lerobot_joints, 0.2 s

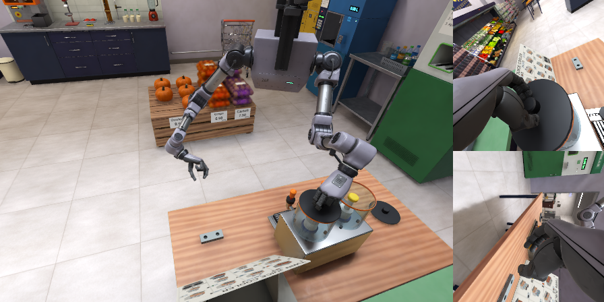R joints -6 38 85 99 -74 -156, 399 -341 133, 67 38 -64, -50 87 0, 36, tips 15 21 125, 23 72 125, 5 72 126, -11 40 66, -27 38 59. L joints 38 1 88 24 -96 -31, 629 205 366, 0 -1 -100, -77 64 -1, 40, tips 15 -19 124, 23 -75 125, 5 -74 125, -11 -41 60, -27 -39 55. Torso joints 569. Base. Camera 1217 -66 1038, -76 -12 -64, -19 98 3
{"right_j1.pos": -6.0, "right_j2.pos": 38.2, "right_j3.pos": 85.1, "right_j4.pos": 99.3, "right_j5.pos": -74.3, "right_j6.pos": -156.0, "right_grip.pos": 38, "right_thumb_x.pos": 14.9, "right_thumb_y.pos": 21.2, "right_thumb_z.pos": 124.5, "right_index_x.pos": 22.7, "right_index_y.pos": 72.2, "right_index_z.pos": 125.5, "right_middle_x.pos": 5.0, "right_middle_y.pos": 72.5, "right_middle_z.pos": 125.6, "right_ring_x.pos": -11.3, "right_ring_y.pos": 40.1, "right_ring_z.pos": 65.8, "right_little_x.pos": -27.1, "right_little_y.pos": 37.8, "right_little_z.pos": 59.1, "left_j1.pos": 38.3, "left_j2.pos": 0.6, "left_j3.pos": 88.2, "left_j4.pos": 23.6, "left_j5.pos": -95.7, "left_j6.pos": -30.8, "left_grip.pos": 42, "left_thumb_x.pos": 15.2, "left_thumb_y.pos": -19.3, "left_thumb_z.pos": 124.0, "left_index_x.pos": 23.0, "left_index_y.pos": -74.9, "left_index_z.pos": 125.5, "left_middle_x.pos": 5.0, "left_middle_y.pos": -74.1, "left_middle_z.pos": 125.1, "left_ring_x.pos": -11.5, "left_ring_y.pos": -40.6, "left_ring_z.pos": 60.2, "left_little_x.pos": -27.4, "left_little_y.pos": -39.1, "left_little_z.pos": 54.6, "t1.pos": 569.1, "forward.pos": 0.0, "left.pos": 0.0, "turn_left.pos": 0.0}

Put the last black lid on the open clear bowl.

{"right_j1.pos": -5.9, "right_j2.pos": 38.2, "right_j3.pos": 85.0, "right_j4.pos": 99.2, "right_j5.pos": -74.3, "right_j6.pos": -156.0, "right_grip.pos": 38, "right_thumb_x.pos": 15.0, "right_thumb_y.pos": 20.7, "right_thumb_z.pos": 124.5, "right_index_x.pos": 22.9, "right_index_y.pos": 72.7, "right_index_z.pos": 126.0, "right_middle_x.pos": 5.0, "right_middle_y.pos": 72.4, "right_middle_z.pos": 125.6, "right_ring_x.pos": -11.4, "right_ring_y.pos": 40.4, "right_ring_z.pos": 66.0, "right_little_x.pos": -27.4, "right_little_y.pos": 37.8, "right_little_z.pos": 58.8, "left_j1.pos": 39.8, "left_j2.pos": 0.8, "left_j3.pos": 89.6, "left_j4.pos": 24.0, "left_j5.pos": -98.3, "left_j6.pos": -29.7, "left_grip.pos": 47, "left_thumb_x.pos": 15.3, "left_thumb_y.pos": -15.6, "left_thumb_z.pos": 124.0, "left_index_x.pos": 23.0, "left_index_y.pos": -78.2, "left_index_z.pos": 125.5, "left_middle_x.pos": 5.0, "left_middle_y.pos": -78.3, "left_middle_z.pos": 125.1, "left_ring_x.pos": -11.5, "left_ring_y.pos": -40.2, "left_ring_z.pos": 65.1, "left_little_x.pos": -27.5, "left_little_y.pos": -38.1, "left_little_z.pos": 58.5, "t1.pos": 569.2, "forward.pos": 0.0, "left.pos": 0.0, "turn_left.pos": 0.0}
